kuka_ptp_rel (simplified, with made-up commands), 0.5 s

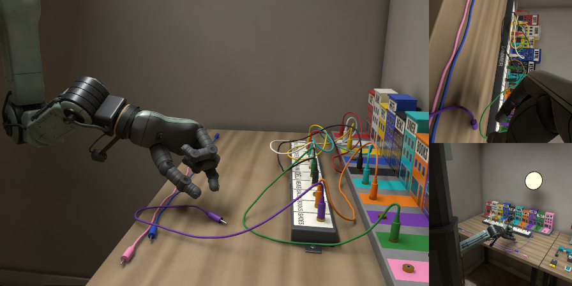R joints 76 -10 123 41 -61 -105, 308 -437 62, 16 -79 -59, 99 15 7, 9, tips 19 36 148, 21 76 150, 8 52 90, -13 48 79. Torso joints 541. Base. Camera 12 -1022 330, 46 84 -28, 88 -48 -1

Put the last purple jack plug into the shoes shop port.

PTP_REL {A1 -0.93, A2 -0.18, A3 -3.60, A4 2.66, A5 5.00, A6 -6.02}
GRIP(9.2)
